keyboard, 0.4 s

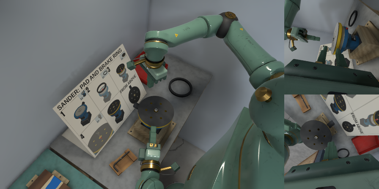R 71 675 546, 0 100 0, -54 0 84, 0. L 83 752 376, 8 3 100, -4 100 -2, 28. Base. Camera 1810, 5 81 59, 100 -6 0

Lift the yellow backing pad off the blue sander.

L> d5 f3 w1 i1 q1 l2
